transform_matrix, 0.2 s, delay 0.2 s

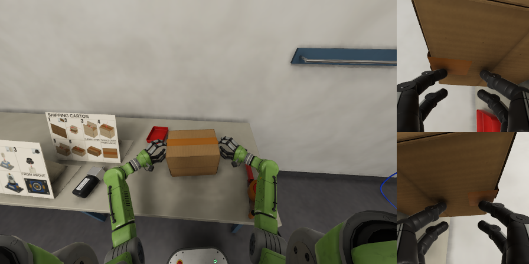R 593 -157 143, 66 74 -8, 12 0 99, 49, tips 18 -33 146, 18 32 146, -18 33 146, -18 -33 146. L 592 161 142, 67 -74 -8, -12 0 -99, 50, tips 18 34 147, 18 -32 146, -18 -33 146, -18 33 146. Base. Head -3 44. Camera 115 -4 717, 72 -4 -70, -5 -100 0
right matrix: -0.738 0.122 0.664 0.593 0.669 -0.002 0.743 -0.157 0.092 0.992 -0.081 0.143; gripper: 0.049; thumb: 0.018 -0.033 0.146; index: 0.018 0.032 0.146; middle: -0.018 0.033 0.146; ring: -0.018 -0.033 0.146
left matrix: -0.733 -0.122 0.670 0.592 -0.674 -0.003 -0.738 0.161 0.092 -0.993 -0.080 0.142; gripper: 0.050; thumb: 0.018 0.034 0.147; index: 0.018 -0.032 0.146; middle: -0.018 -0.033 0.146; ring: -0.018 0.033 0.146
base: 0.000 0.000 0.000
head: -0.054 0.767

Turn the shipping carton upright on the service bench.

right matrix: -0.726 0.198 0.658 0.592 0.671 -0.002 0.741 -0.152 0.148 0.980 -0.132 0.162; gripper: 0.050; thumb: 0.019 -0.033 0.147; index: 0.018 0.033 0.147
left matrix: -0.729 -0.192 0.657 0.592 -0.670 0.001 -0.742 0.156 0.142 -0.981 -0.129 0.162; thumb: 0.018 0.033 0.147; index: 0.018 -0.034 0.147
